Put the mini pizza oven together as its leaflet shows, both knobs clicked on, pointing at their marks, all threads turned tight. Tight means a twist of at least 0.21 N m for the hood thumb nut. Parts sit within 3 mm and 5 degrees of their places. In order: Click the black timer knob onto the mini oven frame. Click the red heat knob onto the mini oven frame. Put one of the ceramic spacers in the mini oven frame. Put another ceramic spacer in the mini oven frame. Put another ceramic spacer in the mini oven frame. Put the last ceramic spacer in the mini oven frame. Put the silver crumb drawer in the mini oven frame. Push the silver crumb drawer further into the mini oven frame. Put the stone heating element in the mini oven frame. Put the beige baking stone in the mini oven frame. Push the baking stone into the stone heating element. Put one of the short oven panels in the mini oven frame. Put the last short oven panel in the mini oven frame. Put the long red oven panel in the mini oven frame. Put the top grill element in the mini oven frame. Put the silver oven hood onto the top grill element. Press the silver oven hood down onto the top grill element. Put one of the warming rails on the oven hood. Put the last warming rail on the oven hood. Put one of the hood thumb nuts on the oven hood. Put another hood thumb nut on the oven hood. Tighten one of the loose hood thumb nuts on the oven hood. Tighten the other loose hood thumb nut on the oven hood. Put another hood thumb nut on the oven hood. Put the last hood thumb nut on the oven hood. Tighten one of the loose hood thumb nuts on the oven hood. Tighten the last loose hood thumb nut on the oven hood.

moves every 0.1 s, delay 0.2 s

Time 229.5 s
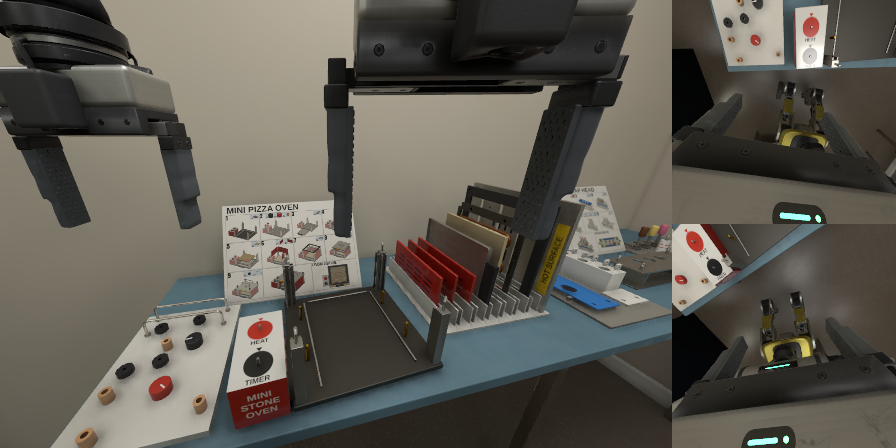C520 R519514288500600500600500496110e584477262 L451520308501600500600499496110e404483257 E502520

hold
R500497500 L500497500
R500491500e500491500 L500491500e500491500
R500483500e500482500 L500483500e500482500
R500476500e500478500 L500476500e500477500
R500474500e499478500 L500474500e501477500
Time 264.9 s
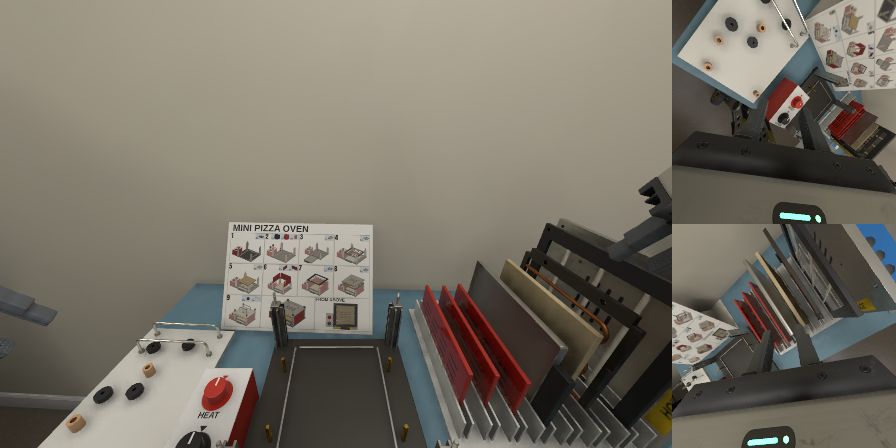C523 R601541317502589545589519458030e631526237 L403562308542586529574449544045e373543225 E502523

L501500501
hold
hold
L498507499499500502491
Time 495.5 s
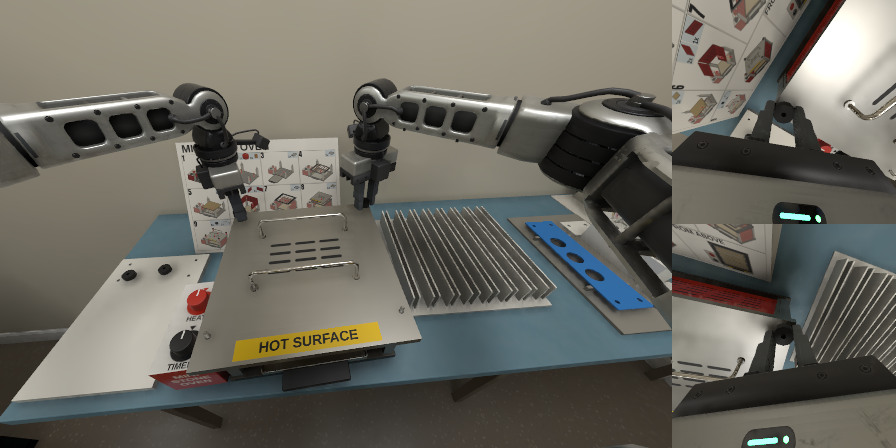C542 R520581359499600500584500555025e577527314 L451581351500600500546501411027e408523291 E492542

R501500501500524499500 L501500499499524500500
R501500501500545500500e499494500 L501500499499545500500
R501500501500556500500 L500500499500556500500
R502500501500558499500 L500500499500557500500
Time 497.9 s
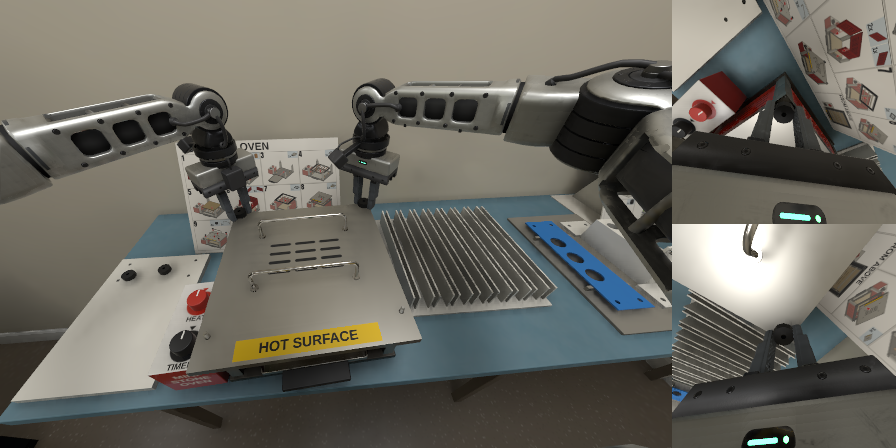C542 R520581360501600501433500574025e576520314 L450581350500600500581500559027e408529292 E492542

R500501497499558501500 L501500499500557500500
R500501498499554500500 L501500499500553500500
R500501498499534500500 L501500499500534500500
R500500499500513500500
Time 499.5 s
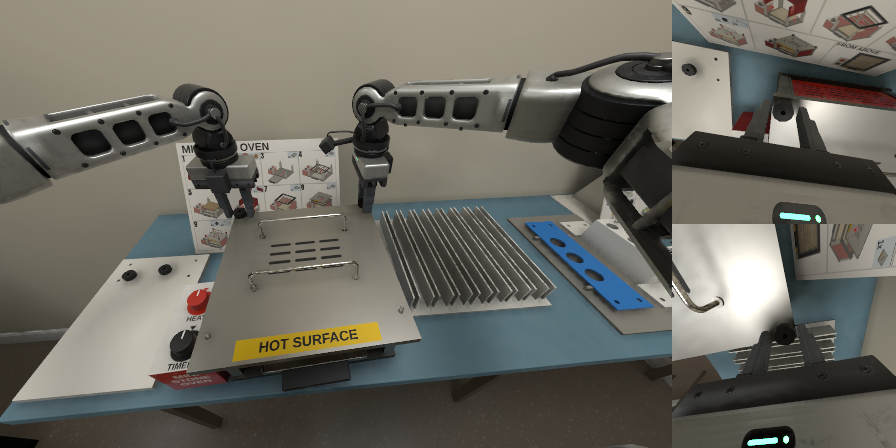C542 R520582359500600499467501594037e575520314 L451581350500600500597500524037e408528292 E492542

R500500500500443501500 L500500500500443500500
R500500501500443500500 L500500500500443500500
R500500500500443500500 L500500500500443500500e499496498
R500500500500444500500e500501500 L500500500500443499500
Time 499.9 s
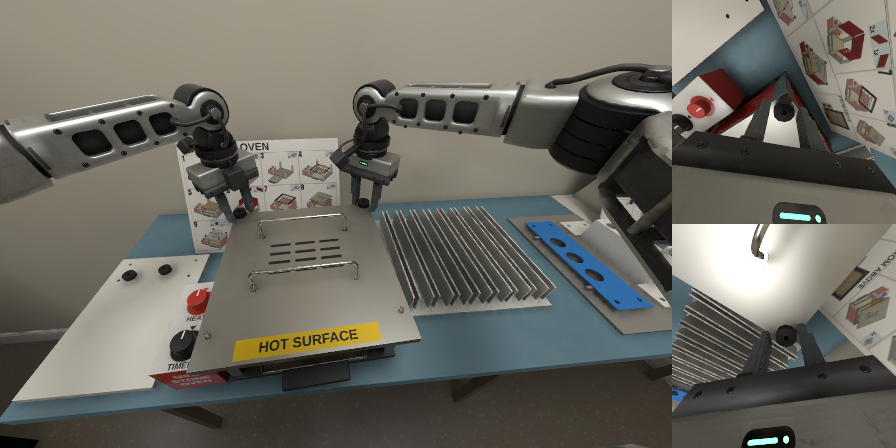C542 R520582359500600500407500538037e576522314 L451581350500600500547500588037e408528292 E492542

R501500500500444500500 L500500500500444499500
R500500500500443500500 L500500500500444500500
R500500500500443500500 L500500500500443500500
R500500500500443501500 L500500500500443500500
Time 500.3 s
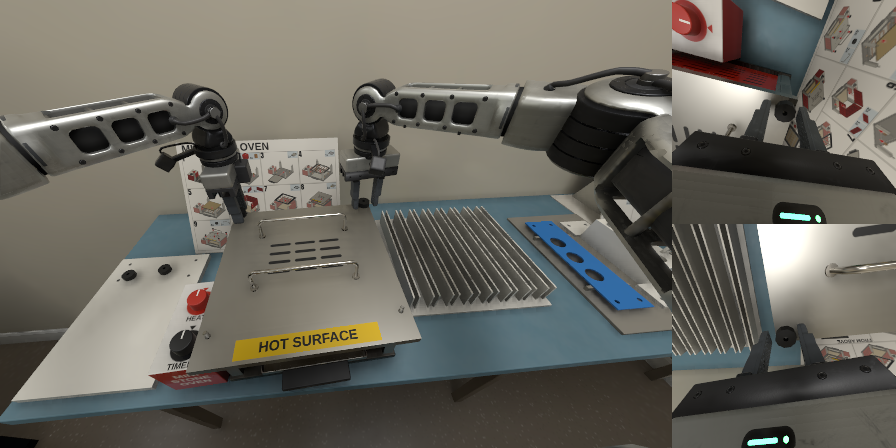C542 R520581359500600500410500456037e576523314 L451581350500600500465500594037e408527292 E492542

R500500500500443501500 L500500500500443500500
R500500500500443500500 L500500500500443500500
R500500500500443500500 L500500500500443500500
R500500500500444500500e500500500 L500500500500444500500
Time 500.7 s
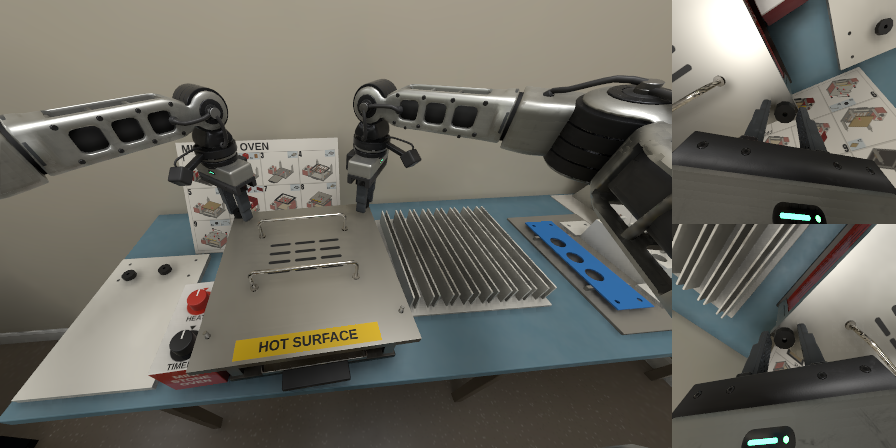C542 R520581359500600500474500403037e576524314 L451581350500600500407500536037e408527292 E492542

R500500500500444500500 L500500500500444500500
R499500500500443500500 L500500500500443500500e500494499
R499501500500443500500 L500500500500443500500
R500500500500443500500 L500499500500443500500
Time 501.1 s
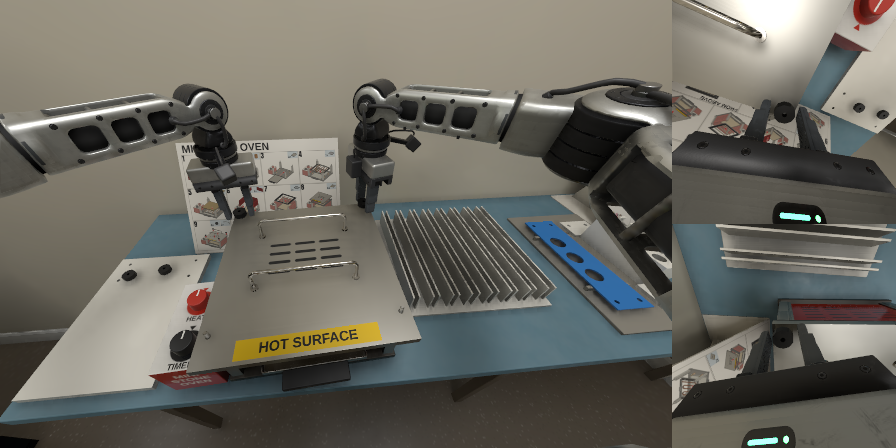C542 R520582359500600500555500416037e576525314 L451582350500600500411500454037e408526292 E492542

R501500500500443500500 L500500500500443500500
R500500500500443500500 L500500500500443500500
R500500500500444500500 L500500500500443500500
R500500500500444500500 L500500500500444500500
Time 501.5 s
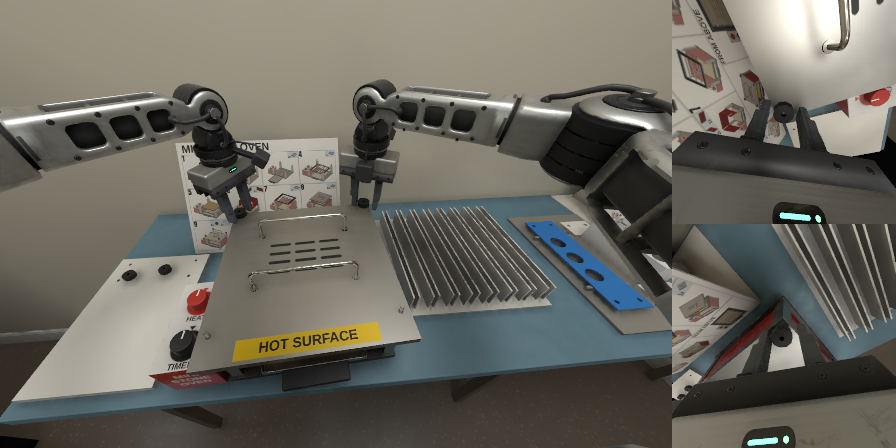C542 R520582359500600500599500486037e577527314 L451581350500600500476500403037e408525292 E492542

R500500500500447500500 L500500500500448500500
R500500500500466500500 L500500500500467500500
R500500500500488500463 L500500500500487500463
hold
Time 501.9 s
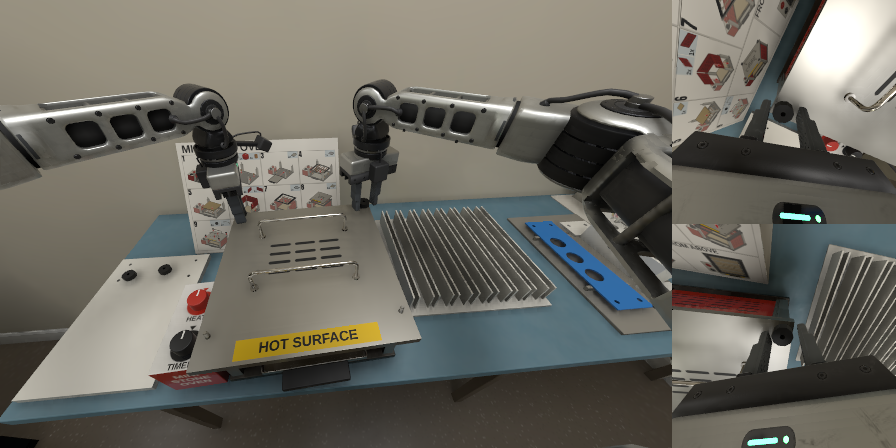C542 R520582359500600500585500553037e577528314 L451581350500600500544500410037e408524292 E492542

hold
hold
R501500501500504499500 L501500499500505499500
R501500501500524499500e498495500 L501500499500524500500
R501500501500545500500 L501500499500545500500
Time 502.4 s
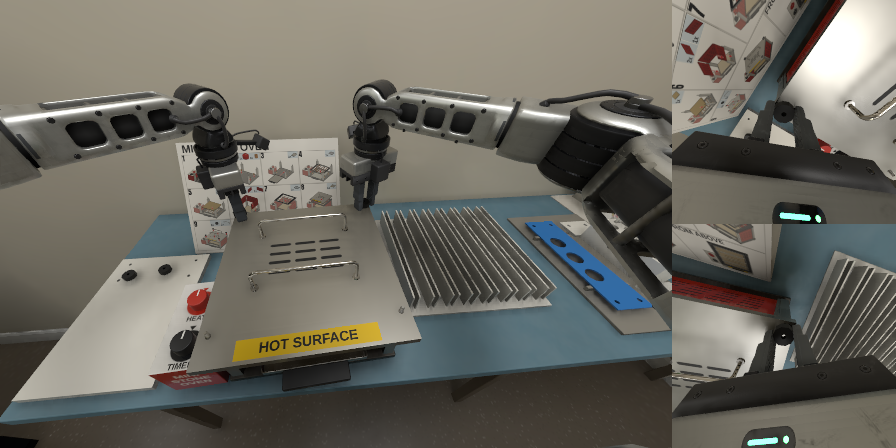C542 R520582359500600500585500553025e577528314 L451581351500600500544500410027e408524292 E492542

R501500501500555500500 L501500499499555500500
R502500501500558499500 L501500499499557500500
R502500501500558499500 L501500499500558500500
R503500501500558499500 L501500499500558500500e500498500
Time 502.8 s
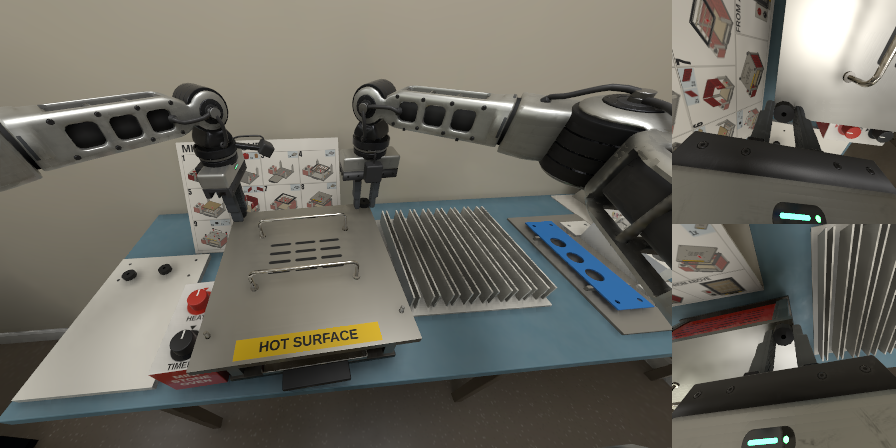C542 R519581359500600500600500493025e577526314 L451581351500600500483500401027e408525292 E492542

R503500501500558499500 L501500499500558501500
R503500501500558499500 L501500499500558501500
R504500501500558499500e501496499 L501500499500557500500
R504500500500559499500e501495499 L501500499499557500500
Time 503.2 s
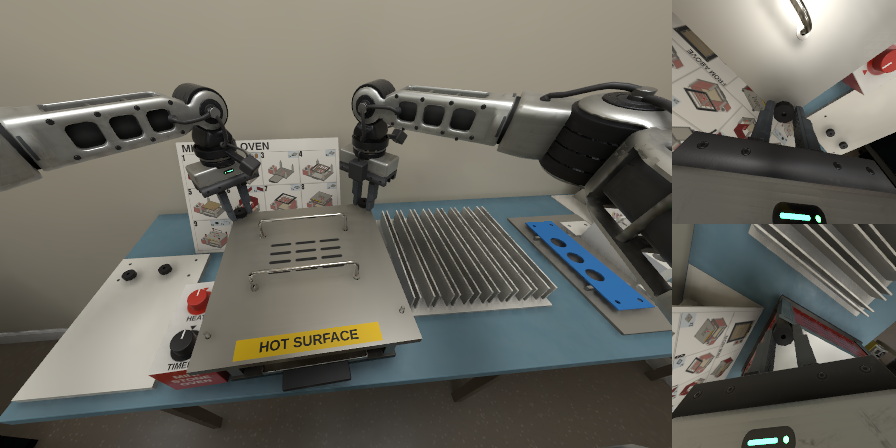C542 R519581359500600500561500421025e576526314 L451581350500600501415500448027e408525291 E492542

R504500500500559499500e501496499 L501500499500557501500
R505500499500558500500e501497500 L501500499500557501500
R505500499500558500500e502495499 L501500499500557501500
R505500498499558499500 L501500499500556501500
